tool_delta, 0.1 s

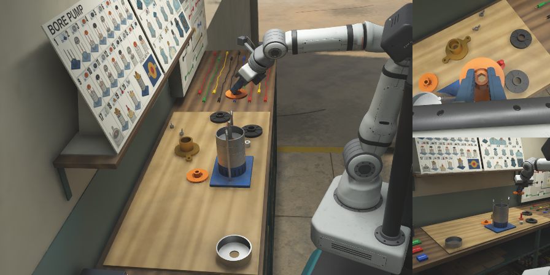R 47 621 1345, -53 76 37, 56 0 83, 18. Base. Camera 871, -4 51 86, 100 9 0

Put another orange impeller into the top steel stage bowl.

R490449483515499483482 B500500500
